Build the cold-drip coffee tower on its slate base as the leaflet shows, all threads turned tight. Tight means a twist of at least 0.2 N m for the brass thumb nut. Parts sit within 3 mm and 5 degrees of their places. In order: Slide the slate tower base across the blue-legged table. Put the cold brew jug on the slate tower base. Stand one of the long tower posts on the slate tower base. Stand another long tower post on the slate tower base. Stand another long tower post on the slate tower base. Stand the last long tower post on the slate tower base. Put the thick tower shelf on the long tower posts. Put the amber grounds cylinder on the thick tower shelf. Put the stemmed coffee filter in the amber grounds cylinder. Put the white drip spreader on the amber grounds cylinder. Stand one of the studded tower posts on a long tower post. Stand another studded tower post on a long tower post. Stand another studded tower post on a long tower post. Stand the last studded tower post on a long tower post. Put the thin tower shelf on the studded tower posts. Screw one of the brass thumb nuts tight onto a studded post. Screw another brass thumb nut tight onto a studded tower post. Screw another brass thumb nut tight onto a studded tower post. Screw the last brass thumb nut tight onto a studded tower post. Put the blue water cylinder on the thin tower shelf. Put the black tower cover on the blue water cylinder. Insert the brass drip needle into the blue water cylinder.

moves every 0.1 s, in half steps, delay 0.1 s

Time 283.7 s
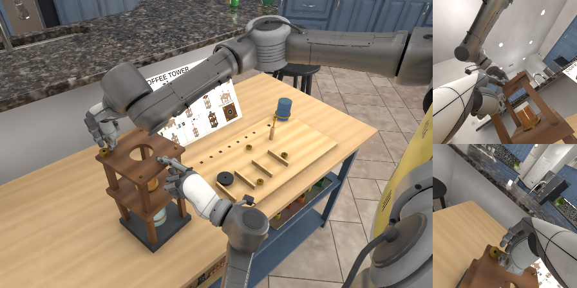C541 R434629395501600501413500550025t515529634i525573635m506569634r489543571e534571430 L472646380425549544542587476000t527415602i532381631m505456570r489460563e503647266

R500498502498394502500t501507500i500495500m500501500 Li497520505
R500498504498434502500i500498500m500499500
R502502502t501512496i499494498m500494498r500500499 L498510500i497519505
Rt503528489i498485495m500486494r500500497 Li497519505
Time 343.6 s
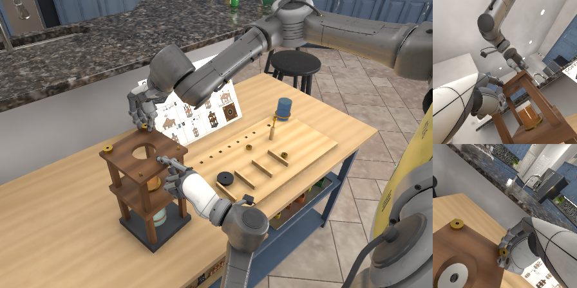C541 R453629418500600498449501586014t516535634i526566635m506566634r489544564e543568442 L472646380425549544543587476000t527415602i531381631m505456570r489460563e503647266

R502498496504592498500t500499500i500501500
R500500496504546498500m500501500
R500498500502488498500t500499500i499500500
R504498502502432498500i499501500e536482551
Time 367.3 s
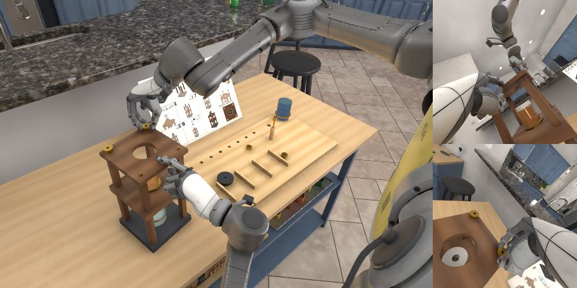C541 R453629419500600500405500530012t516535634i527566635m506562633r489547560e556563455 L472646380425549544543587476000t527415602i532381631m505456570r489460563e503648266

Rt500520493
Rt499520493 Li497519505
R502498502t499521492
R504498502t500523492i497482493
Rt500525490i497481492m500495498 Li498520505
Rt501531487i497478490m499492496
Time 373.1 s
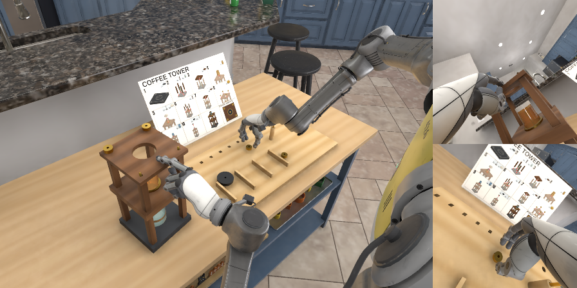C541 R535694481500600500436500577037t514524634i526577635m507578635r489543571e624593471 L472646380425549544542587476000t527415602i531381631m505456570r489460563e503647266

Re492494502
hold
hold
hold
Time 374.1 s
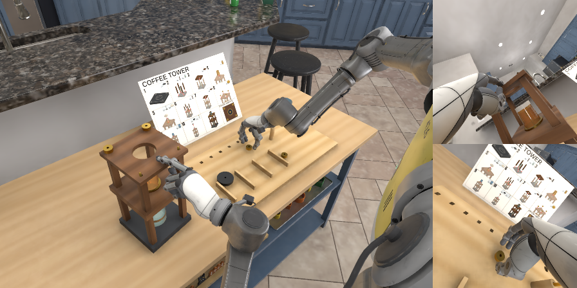C541 R536698481500600500436500577036t514524634i526577635m507577635r489543571e623596471 L472646380425549544542587476000t527415602i531381631m505456570r489460563e503647266

R500512498t502510500i500490500m500490500
Rt500504499i499499500m500498499
Rt501518495i498492498m500492497r500500497
Rt503532487i498485495m499485493
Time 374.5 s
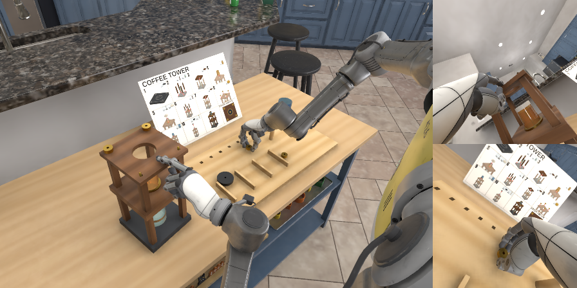C541 R536700481500600500436500577020t516533633i525570635m507569634r489543571e623597470 L472646380425549544542587476000t527415602i531381631m505456570r489460563e503647266

Rt504535484i498482494m499482492r500500497
Rt503532485r500500497
Rt503533484i496480492m500483492r500500497
Rt503533484r500500497
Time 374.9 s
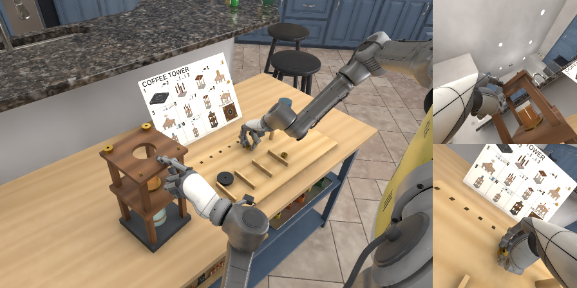C541 R536700481500600500436500577012t517539632i526568635m506567634r489543567e623597470 L472646380425549544542587476000t527415602i531381631m505456570r489460563e503647266

Rt503532485m500483493r500501497
Rt503530486i497481493m500485494r500501497
R500496498t502528487i497483494m500486494r500501497
R500474498t502526488i497484494m499487494
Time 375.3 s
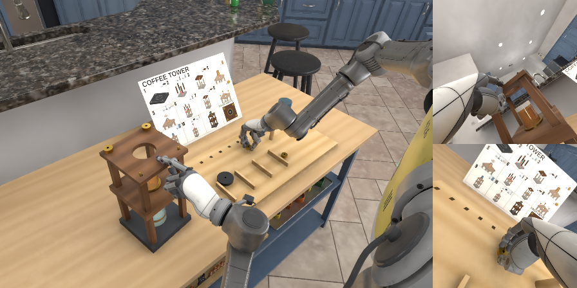C541 R536700481500600500436500577013t517538633i526568635m507566634r489544563e623597470 L472646380425549544542587476000t527415602i531381631m505456570r489460563e503647266

R500448498t501524490i497486495m499488495r500501498
R498424498t501522491e505444516
R498412498t501521491m501489495r500502499
R496406494t501521492i497487496
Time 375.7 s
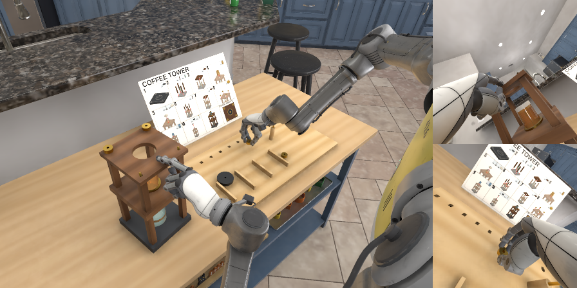C541 R536689481499600500436499577013t517538633i526568635m506566634r489546561e625587473 L472646380425549544542587476000t527415602i531381631m505456570r489460563e503647266

R492406488t501521492
R485412478t501522491 Li499520505
R475420465500496498500t501522491e486456508
R464430451500484498500t501522492m499490496e476460507
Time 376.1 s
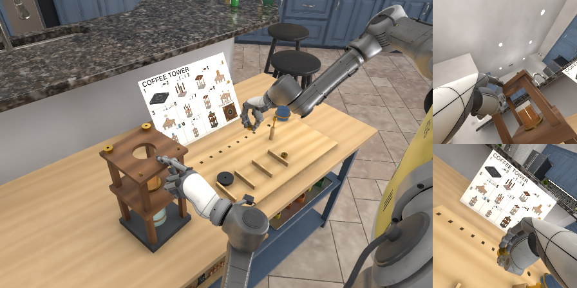C541 R534670478499600500436499577014t516537633i526568635m507566634r489547560e626576475 L472646380425549544542587476000t527415602i531381631m505456570r489460563e503647266

R454440440500472498500t501523491i498486495m499489495
R446446428498470500500t501524491
R443446420498472500500t501523491
R439446416500472500500t501523491
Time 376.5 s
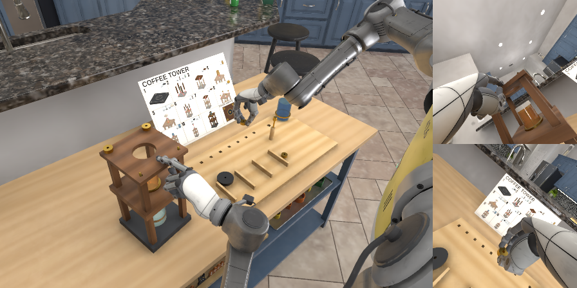C541 R524658465500600500423500564013t517538633i526568635m506566634r489547560e619572476 L472646380425549544542587476000t527415602i531381631m505456570r489460563e503647266

R439446416500472500500t501522491e438482500
R439448416500474500500t500522491e432480498
R439446416500474500500t500521492m501490496e432480496
R439446416500472500500t500521492e428482492
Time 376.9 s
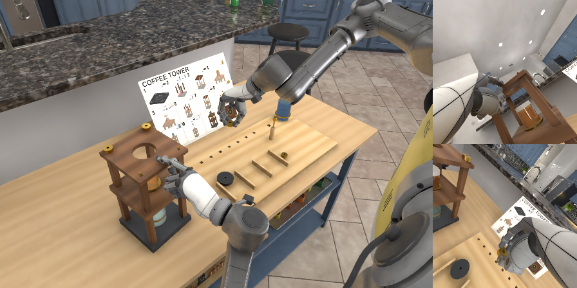C541 R509646445500600500411500545013t517537633i526568635m506566634r489547560e606568475 L472646380425549544542587476000t527415602i531381631m505456570r489460563e503647266

R441446416498472500500t500521492e426476490
R441446416498472500500t500521492e424474488
R441448416500474500500t500521492i497487496e424476484
R439446418500474500500t500520492i497488496e423468478
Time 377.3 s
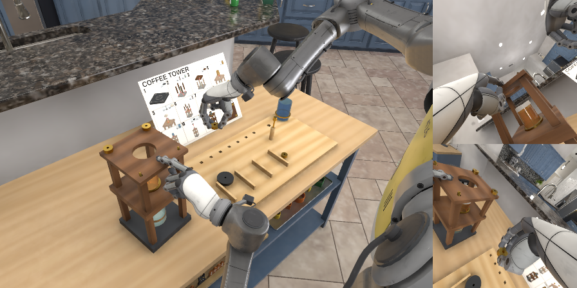C541 R498636430500600500404500529013t516537633i527567635m507566634r489547560e591563473 L472646380425549544542587476000t527415602i531381631m505456570r489460563e503647266

R439448416500472500500t500520492m499490496
R439446416500472500500t500520493m499491496
R441446416500474500500t500520493
R441446416498474502500t500520492i497487495m500490496e429462462 Li498520504
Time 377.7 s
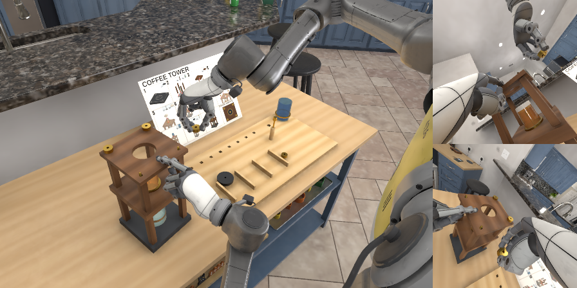C541 R485625413501600501400501509013t516537633i526568635m506566634r489547560e575556466 L472646380425549544542587476000t527415602i532381631m505456570r489460563e503647266

R441448418498474502500t500521492e431460458
R441446418500472502500t500521492
R441446418500472500500t500523491i498486495
R443448418500472500500t500523490m500489495 Li498521505
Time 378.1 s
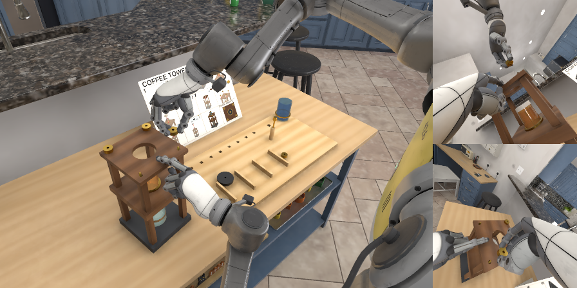C541 R472614395500600500401500489013t516537633i525567635m506566634r489547560e560547456 L472646380425549544542587476000t527415602i531382631m505456570r489460563e503648266

R444454422500472502500t500523490
R450476430498474502500t500523491 Li497521505
R458504441498480502500t500523491e453502456
R471538461500490502500t500524490i497485494e463524469
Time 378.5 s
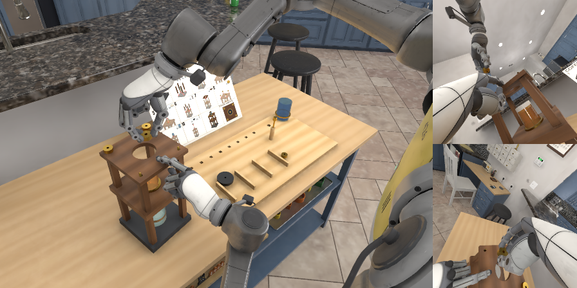C541 R460608379501600500405501470013t516537633i526567635m506566634r489547560e548544446 L472646380425549544543587476000t527415602i531382631m505456570r489460563e503647266

R485560478500496502500t500524490
R496562492t500523491i497486495
R500544500t500523491
R502522502t500523491 Li497521506
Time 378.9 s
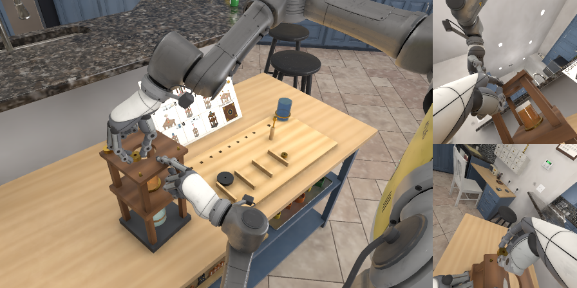C541 R457618375500600500406500467013t516537633i526567635m506566634r489547560e545552443 L472646380425549544542587476000t527415602i531382631m505456570r489460563e503647266

Rt500523491
Rt500523491m501490496
Rt499523491
R502500500t499523491 Li498520505
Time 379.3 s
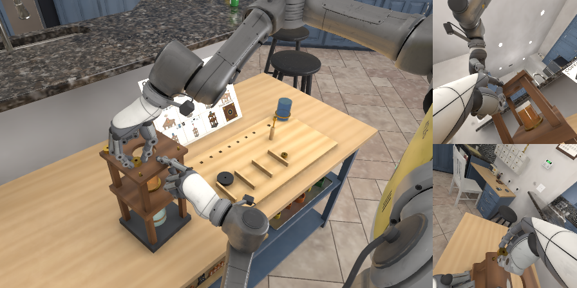C541 R457620375500600500406500467013t516537633i526567635m507566634r489547560e545553444 L472646380425549544542587476000t527415602i531381631m505456570r489460563e503647266

Rt499522491
R504500500t499522492
R504500502t499521492i497487496m499491496
R504500502t499521492
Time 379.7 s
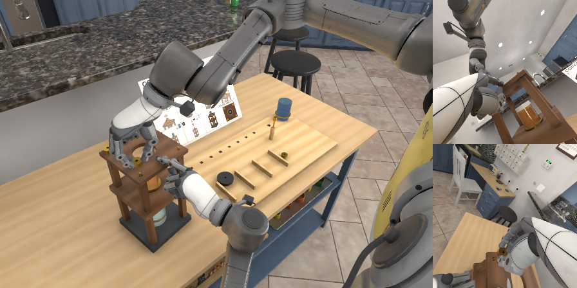C541 R457621375500600500406500467014t516537633i526567635m507566634r489547560e545553444 L472646380425549545542587476000t527415602i531381631m505456570r489460563e503647266

Rt499521492m500491496
Rt499521492i498487495
Rt499521492 Li498520504
Rt499521492
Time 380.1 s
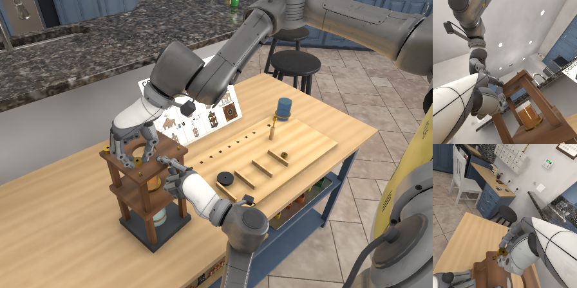C541 R457621375500600500406500467014t516537633i526567635m507566634r489547560e545553444 L472646380425549544542587476000t527415602i531382631m505456570r489460563e503647266

Rt499521492
Rt499522492
Rt499522492i497487495
Rt499522491
Rt499522491
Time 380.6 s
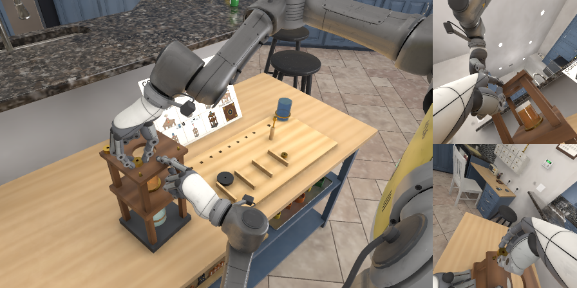C541 R457621375500600500406500467014t516536633i526567635m507566634r489547560e545553444 L472646380425549544542587476000t527415602i531382631m505456570r489460563e503647266

Rt499522491
R502506500t499524491i497486495m500490496
R502518498t499525490i497485495m500489495
R502526498t499525490
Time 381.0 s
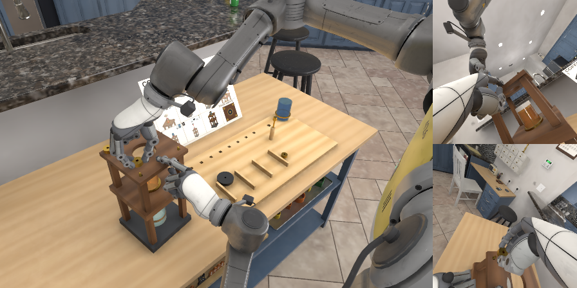C541 R457622375500600500406500467014t516537633i525567635m507566634r489547560e545555444 L472646380425549544542587476000t527415602i531382631m505456570r489460563e503647266

R502524498t499524490 Li498519505
R502518498t499523491i498486495m499490496
R502510500t499523491
Rt499522492
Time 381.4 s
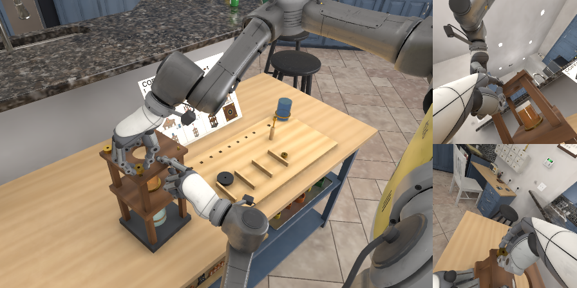C541 R457626375500600500406500467014t516537633i526567635m507566634r489547560e544558444 L472646380425549544542587476000t527415602i531381631m505456570r489460563e503647266

Rt499521492i497487495m500491496
Rt499521492 Li497520505
R502498500t499520492
Rt499521492
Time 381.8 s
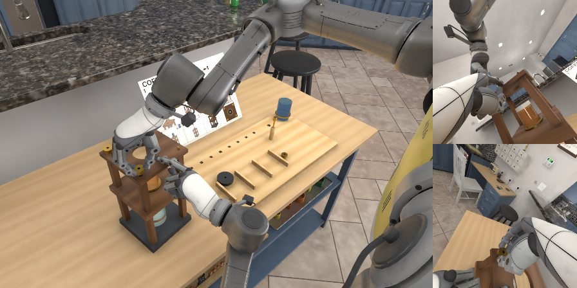C541 R457627375500600500406500467014t516536633i526567635m506566634r489547560e545558444 L472646380425549544542587476000t527415602i531381631m505456570r489460563e503647266

R502496500t499522492
Rt499523491m500490496
Rt499523491i497486495 Li498520506
Rt499523491
Rt499523491
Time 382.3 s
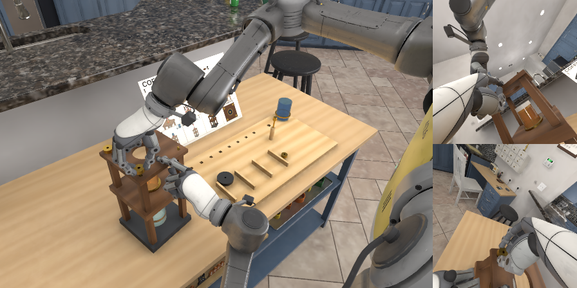C541 R457626375500600500406500467014t516536633i525567635m506566634r489547560e545558444 L472646380425549544542587476000t527415602i531381631m505456570r489460563e503647266

Rt499523491i498487495m500491496 Li498519505
R500502500t499523491 Li498520505
R500506500t498523491
R502510500t498523491
R502510500t498523491i497486495m500490496 Li498518504
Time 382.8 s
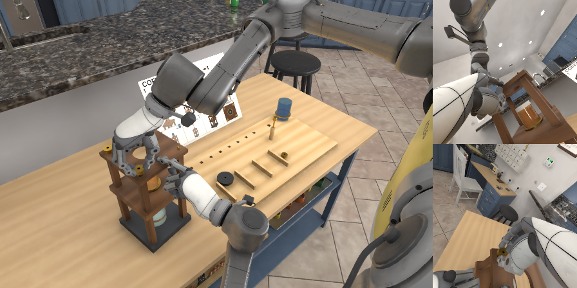C541 R457627375500600500406500467014t516537633i526567635m506566634r489547560e544559444 L472646380425549544542587476000t527415602i531381631m505456570r489460563e503647266

Rt498523491
Rt498523491
Rt498524491 Li498519504
Rt498524491
R502502500500506500500t498524491 Li498519505
